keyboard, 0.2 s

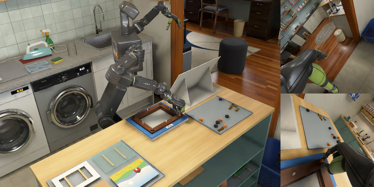R 192 1002 1443, 8 100 -2, 99 -8 -10, 0, tips 21 37 125, 28 54 126, 7 45 63, -10 43 56, -22 42 51. L 246 730 2341, 0 100 0, -97 0 -26, 96, tips 15 12 123, 21 -106 124, 4 -106 125, -13 -107 122, -28 -104 102. Base. Camera 1061, -3 50 86, 100 6 0

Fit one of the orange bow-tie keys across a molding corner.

R> w1 L> w1
